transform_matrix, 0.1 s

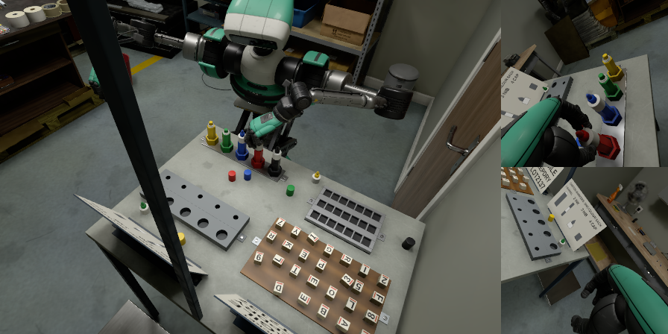R 548 -308 1063, 0 0 -100, 90 43 0, 17, tips 15 24 124, 15 69 125, 6 43 74, -10 40 66, -22 39 60. L 425 143 968, 0 1 -100, -50 87 1, 20, tips 16 -30 124, 24 -66 125, 6 -64 125, -10 -41 56, -22 -41 52. Base. Camera 1084 399 1639, -61 -26 -75, -43 90 3
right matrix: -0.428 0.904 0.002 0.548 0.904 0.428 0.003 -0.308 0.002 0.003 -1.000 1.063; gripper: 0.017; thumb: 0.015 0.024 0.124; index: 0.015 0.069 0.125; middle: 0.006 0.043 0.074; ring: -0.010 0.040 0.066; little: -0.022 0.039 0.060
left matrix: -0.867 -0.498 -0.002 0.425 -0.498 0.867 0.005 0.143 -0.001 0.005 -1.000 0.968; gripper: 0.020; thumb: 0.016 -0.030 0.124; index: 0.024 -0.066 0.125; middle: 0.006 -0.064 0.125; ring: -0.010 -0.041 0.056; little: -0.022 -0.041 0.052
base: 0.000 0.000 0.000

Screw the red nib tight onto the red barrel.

right matrix: -0.428 0.904 0.001 0.549 0.904 0.428 0.003 -0.308 0.002 0.002 -1.000 1.062; middle: 0.006 0.044 0.075; ring: -0.010 0.040 0.065; little: -0.021 0.039 0.060
left matrix: -0.999 -0.042 0.001 0.425 -0.042 0.999 0.005 0.143 -0.001 0.005 -1.000 0.967; gripper: 0.005; thumb: 0.016 -0.048 0.117; index: 0.022 -0.058 0.122; middle: 0.006 -0.055 0.121; ring: -0.011 -0.043 0.056; little: -0.022 -0.042 0.051
